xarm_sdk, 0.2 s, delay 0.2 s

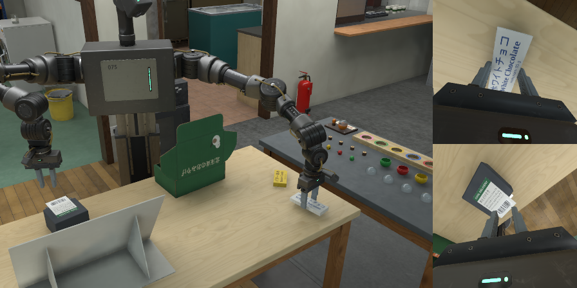R 446 -299 171, 0 0 -100, -9 -100 0, 30. L 523 640 36, 0 0 -100, 55 -84 0, 56. Base. Camera 1730 69 916, -88 16 -44, 17 98 0
right.set_servo_cartesian([446.1, -299.1, 170.6, -180.0, 0.2, -4.9])
right.set_gripper_position(229)
left.set_servo_cartesian([523.3, 639.6, 36.3, -179.9, 0.1, 33.2])
left.set_gripper_position(430)
base.move(0.0, 0.0, 0.0)

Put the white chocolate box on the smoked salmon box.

right.set_servo_cartesian([445.7, -299.5, 170.6, -179.9, 0.2, -4.9])
left.set_servo_cartesian([522.7, 639.1, 106.8, -179.9, 0.1, 33.2])
left.set_gripper_position(400)
